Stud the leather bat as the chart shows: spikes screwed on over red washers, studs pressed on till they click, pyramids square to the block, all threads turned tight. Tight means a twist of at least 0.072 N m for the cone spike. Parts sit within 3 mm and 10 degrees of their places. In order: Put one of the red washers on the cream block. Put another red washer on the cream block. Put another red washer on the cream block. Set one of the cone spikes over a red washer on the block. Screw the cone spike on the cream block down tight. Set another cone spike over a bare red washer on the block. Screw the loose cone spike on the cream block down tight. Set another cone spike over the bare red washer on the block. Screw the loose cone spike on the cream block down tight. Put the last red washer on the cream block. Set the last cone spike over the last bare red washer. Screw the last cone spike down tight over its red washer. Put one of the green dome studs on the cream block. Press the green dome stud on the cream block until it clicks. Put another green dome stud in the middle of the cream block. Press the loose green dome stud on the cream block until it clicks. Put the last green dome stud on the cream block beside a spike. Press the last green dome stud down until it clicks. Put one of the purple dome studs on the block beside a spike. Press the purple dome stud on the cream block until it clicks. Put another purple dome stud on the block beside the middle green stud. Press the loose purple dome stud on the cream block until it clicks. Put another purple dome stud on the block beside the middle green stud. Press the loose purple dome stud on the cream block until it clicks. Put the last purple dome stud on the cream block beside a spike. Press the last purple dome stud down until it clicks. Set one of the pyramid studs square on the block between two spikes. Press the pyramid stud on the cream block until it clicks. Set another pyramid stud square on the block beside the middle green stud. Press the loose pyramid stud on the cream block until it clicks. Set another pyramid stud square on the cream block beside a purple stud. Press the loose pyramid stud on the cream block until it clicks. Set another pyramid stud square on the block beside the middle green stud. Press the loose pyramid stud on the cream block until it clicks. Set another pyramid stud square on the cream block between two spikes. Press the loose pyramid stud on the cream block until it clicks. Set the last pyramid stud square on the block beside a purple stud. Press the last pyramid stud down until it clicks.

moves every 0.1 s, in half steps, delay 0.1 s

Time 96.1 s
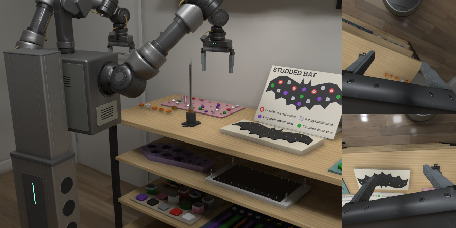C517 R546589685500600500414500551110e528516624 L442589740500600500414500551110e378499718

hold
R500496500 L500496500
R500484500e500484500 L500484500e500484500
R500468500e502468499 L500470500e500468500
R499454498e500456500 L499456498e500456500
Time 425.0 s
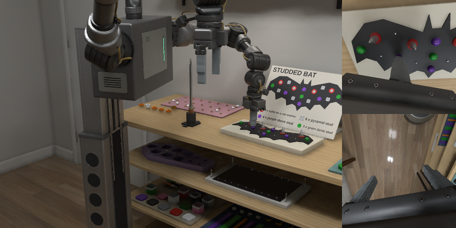C517 R523561524500600500538500592110e461488533 L591660717500600501547500412000e576563768

L500504500
hold
hold
L500510500
L500516500
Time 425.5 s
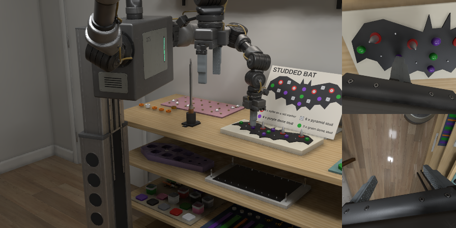C517 R523561524500600500538500592110e461488533 L591660717500600500547500412000e576563768

L500522500
L500526500
hold
hold
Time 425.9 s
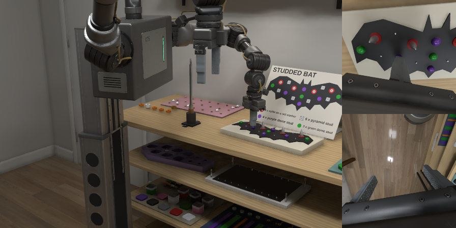C517 R523561524500600500538500592110e461488533 L591660717501600501547500412000e576563768

L500516500
L500506500
L500504500
hold
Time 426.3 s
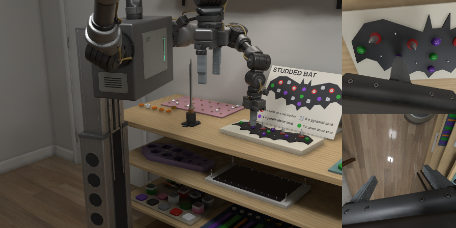C517 R524561525500600500538500592110e461488533 L591660717500600501547501412000e576563768

hold
hold
L500498500
L500488500498500499511
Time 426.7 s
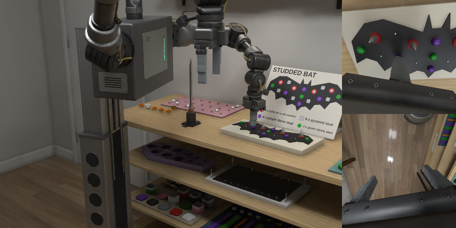C517 R523561524500600500538500592110e461488534 L591660717500600500547500412000e576563768

L500480500
L498474499500500500530
L497474503
L498478506
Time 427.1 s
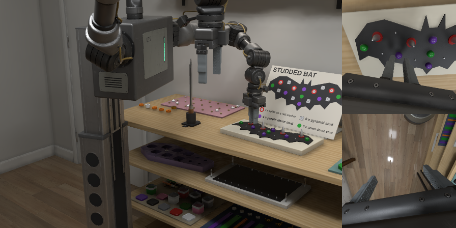C517 R523561525500600500538500592110e461488534 L591655717500600500547500412030e575560770

L498488506
hold
hold
L500500500
L500500500500498500500e504490495
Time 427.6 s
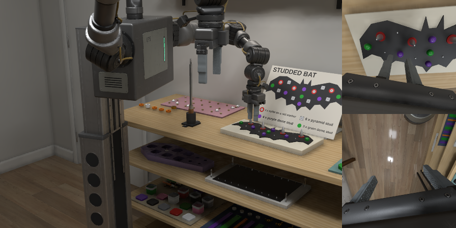C517 R524561525500600500538500592110e461488533 L591653718500600500547500412030e575559770

L501500498501484498500e505492493
L501498496504470495500
L501498496505464493500
L501500498506462491500
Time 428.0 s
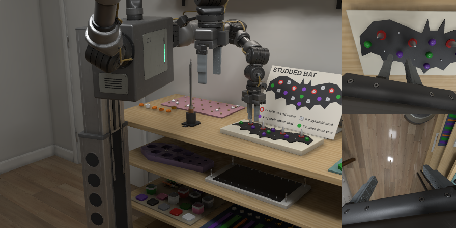C517 R524561525500600500538500592110e461488534 L591653717502600502559500419030e576559769

L501502498507462492500e514494475
L501500498507464494497
L503500497507464494497e515488472
L501500496509462495500e519484467
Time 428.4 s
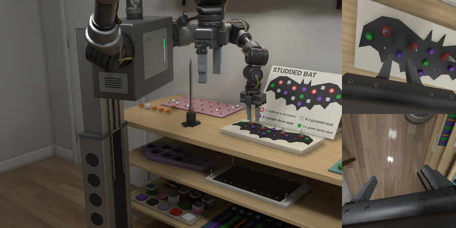C517 R524561524500600500538500592110e461488533 L591653717506600507579500439027e578557764

L501500496509462495500e522478461
L501500498508462497500
L501498498508462497500
Re501500498 L501500498510462497500e516486459
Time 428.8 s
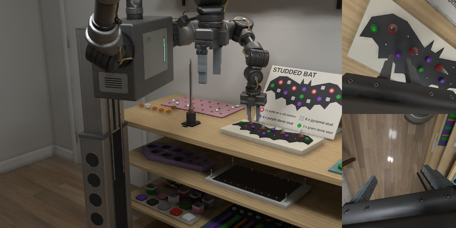C517 R524561524500600500538500592110e461488534 L592653716506599516594500466027e582555757

L501500498509462499500
L503500497509464499500
Re502500501 L499500497509464499500e512494464
L501500498509462499500e512482458
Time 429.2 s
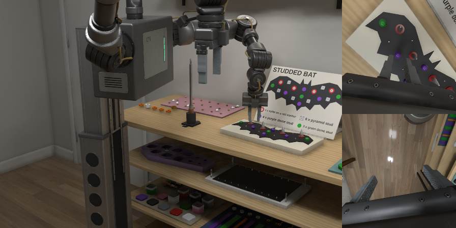C517 R524561524500600500538500592110e461488533 L592653716501597524600500493027e585553749

L501500496509462499500
L501500496510462502500
L501500498510464502500e507502471
L501500498510464502500e508490464
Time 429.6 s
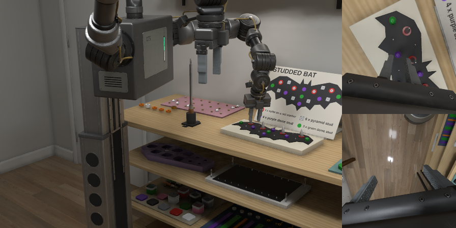C517 R523561524500600500538500592110e461488533 L592653715494596529598500518027e587551742

L501498498507464503500
L501500498507466503500
L499512502506478502500
L499524504e504512491
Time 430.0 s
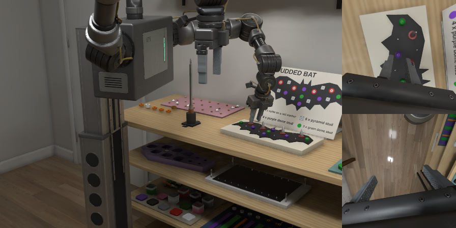C517 R523561524500600500538500592110e461488533 L592654715485593532590500543027e588552737

L498526506
L496526505
L496520505
L498514506
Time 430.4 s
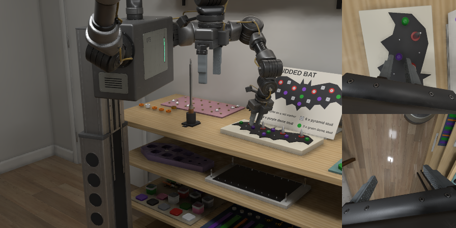C517 R524561524500600500538500592110e461488534 L592659716484593533590500543027e588555736

L499510504
L499510504
L499510504
L499510504
